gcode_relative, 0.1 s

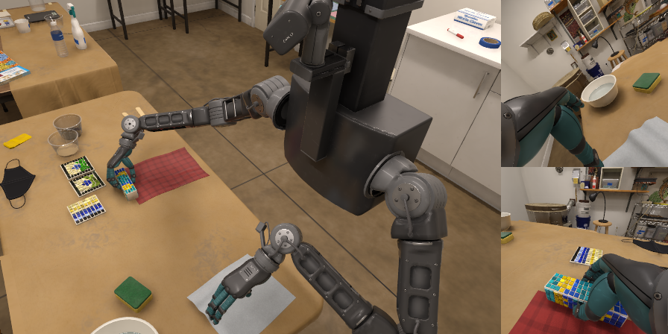R 429 -612 31, 1 50 -87, 100 -3 -1, 41, tips 16 19 125, 21 75 126, 4 74 125, -13 74 121. L 412 84 162, 26 0 -97, -97 0 -26, 96, tips 15 12 123, 21 -106 124, 4 -106 125, -13 -107 122. Base. Camera 670 470 1019, -46 -59 -66, -81 59 4

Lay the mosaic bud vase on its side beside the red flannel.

T1 G91 G1 X0.0 Y0.0 Z0.0 A0.0 B0.0 C0.0 S52.1
T1 M100 (thumb) -0.1 -4.5 0.1
T1 M100 (index) 0.1 3.7 0.0
T1 M100 (middle) -0.1 3.7 0.0
T1 M100 (ring) -0.1 3.6 0.0
